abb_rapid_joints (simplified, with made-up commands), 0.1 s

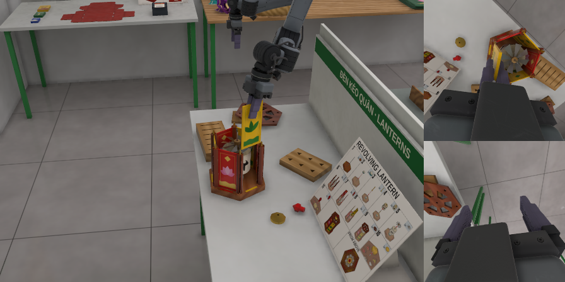R joints -23 17 -15 121 67 -100 -46, 260 -293 268, 0 0 -100, 0 -100 0, 94. L joints 17 -3 73 104 -54 -98 7, 340 579 340, 24 13 -96, 46 -89 0, 8. Torso joints 745. Base. Camera 597 1887 1080, -8 -84 -54, -99 10 -2
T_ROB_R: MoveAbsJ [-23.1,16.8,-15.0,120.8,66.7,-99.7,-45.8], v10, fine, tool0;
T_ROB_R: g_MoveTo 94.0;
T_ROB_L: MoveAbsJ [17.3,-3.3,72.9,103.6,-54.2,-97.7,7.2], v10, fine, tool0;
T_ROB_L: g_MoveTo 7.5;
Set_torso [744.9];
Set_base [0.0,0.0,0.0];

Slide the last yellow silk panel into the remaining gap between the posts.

T_ROB_L: MoveAbsJ [16.6,-3.2,72.6,103.0,-54.2,-96.7,7.6], v30, fine, tool0;
T_ROB_L: g_MoveTo 5.8;
Set_base [0.0,-0.2,0.0];
